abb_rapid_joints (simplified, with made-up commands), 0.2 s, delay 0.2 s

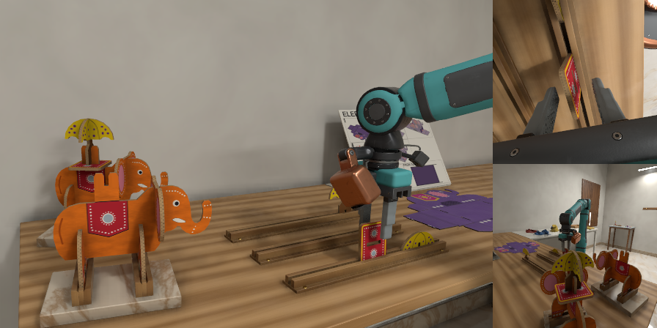R joints -16 -17 126 0 71 -65, 447 107 81, 0 0 -100, -99 16 0, 44. Camera 19 754 348, 77 -60 -20, -61 -79 2
MoveAbsJ [-15.6,-17.3,126.3,-0.1,71.0,-65.2], v10, fine, tool0;
g_MoveTo 44.4;

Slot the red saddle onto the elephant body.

MoveAbsJ [-15.8,-17.1,126.9,-0.2,70.2,-64.9], v20, fine, tool0;
